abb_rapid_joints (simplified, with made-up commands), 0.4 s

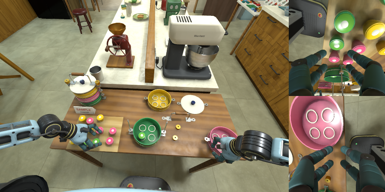R joints -21 96 -25 137 -134 51 67, 292 -323 84, 17 -1 -98, -98 6 -17, 15, tips 19 -16 131, 19 16 131, -19 16 131, -19 -16 131. L joints 47 88 -91 126 -99 35 47, 309 251 77, 12 -43 -90, 96 27 0, 44, tips 19 30 131, 19 -30 131, -19 -30 131, -19 29 131. Torso joints 811. Base. Head 4 53. Camera 126 5 683, 60 4 -80, 6 -100 0
T_ROB_R: MoveAbsJ [-21.2,96.4,-24.8,136.6,-134.3,50.8,67.1], v10, fine, tool0;
T_ROB_R: g_MoveTo 15.3;
T_ROB_R: Set_thumb [18.6,-15.7,131.3];
T_ROB_R: Set_index [18.6,15.8,131.2];
T_ROB_R: Set_middle [-18.6,15.8,131.2];
T_ROB_R: Set_ring [-18.6,-15.8,131.2];
T_ROB_L: MoveAbsJ [47.5,88.2,-91.4,125.8,-99.2,34.9,47.3], v10, fine, tool0;
T_ROB_L: g_MoveTo 44.4;
T_ROB_L: Set_thumb [18.8,30.4,131.1];
T_ROB_L: Set_index [18.6,-30.2,131.3];
T_ROB_L: Set_middle [-18.6,-30.0,131.0];
T_ROB_L: Set_ring [-18.6,29.5,130.9];
Set_torso [810.7];
Set_base [0.0,0.0,0.0];
Set_head [3.7,52.7];

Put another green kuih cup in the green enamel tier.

T_ROB_R: MoveAbsJ [-21.2,96.5,-24.9,136.6,-134.4,50.7,67.2], v10, fine, tool0;
T_ROB_R: g_MoveTo 15.7;
T_ROB_R: Set_thumb [18.6,-15.6,131.3];
T_ROB_R: Set_index [18.6,16.2,131.3];
T_ROB_R: Set_middle [-18.6,16.2,131.3];
T_ROB_R: Set_ring [-18.6,-16.2,131.3];
T_ROB_L: MoveAbsJ [45.1,84.6,-92.8,121.7,-101.5,31.6,47.4], v80, fine, tool0;
T_ROB_L: Set_index [18.6,-30.1,131.4];
T_ROB_L: Set_middle [-18.6,-30.0,130.9];
T_ROB_L: Set_ring [-18.6,29.8,130.9];
Set_head [3.6,52.6];
